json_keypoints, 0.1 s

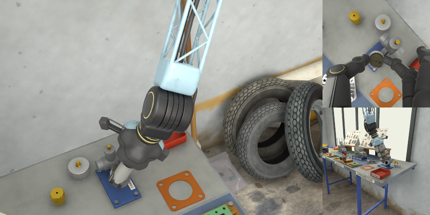R 769 -151 99, 37 -23 -90, -49 -87 2, 29, tips 0 -27 176, 30 101 174, 0 26 178, -30 99 175. Camera 803 567 1045, -13 -68 -72, -98 19 -1
{"arm": {"points": [724.5, -122.7, 206.9, 780.8, -129.7, 98.4, 756.7, -172.2, 99.6], "thumb": [0.0, -26.5, 175.6], "index": [30.3, 101.1, 173.8], "middle": [0.0, 25.6, 178.1], "ring": [-30.3, 98.8, 174.9]}}

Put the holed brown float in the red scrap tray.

{"arm": {"points": [724.7, -122.8, 218.3, 777.6, -136.1, 110.0, 760.6, -166.0, 110.9], "thumb": [0.0, -21.2, 174.4], "index": [30.3, 98.1, 175.4], "middle": [0.0, 15.5, 175.0], "ring": [-30.3, 96.2, 176.1]}}
